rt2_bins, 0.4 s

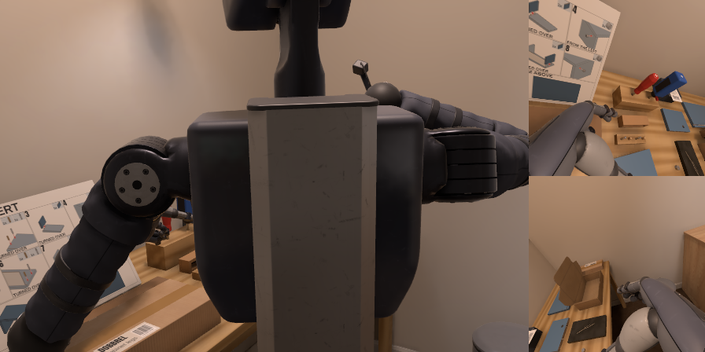R 528 -161 361, 63 50 -60, 58 -81 -7, 96, tips 15 -12 123, 21 106 124, 4 106 125, -13 107 122, -28 104 102. L 502 266 184, 63 -61 -48, -47 -79 39, 96, tips 15 12 123, 23 -106 124, 6 -106 125, -10 -39 71, -22 -38 64. Base. Camera -658 48 569, 97 1 -23, 0 -100 -4

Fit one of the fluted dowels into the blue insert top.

0 128 128 128 128 128 128 0 128 128 128 128 128 128 128 128 128 128 128 128 128 128 128 159 133 114 155 152 111 49 128 117 129 129 140 129 128 139 128 128 127 125 128 128 127 128 128 128
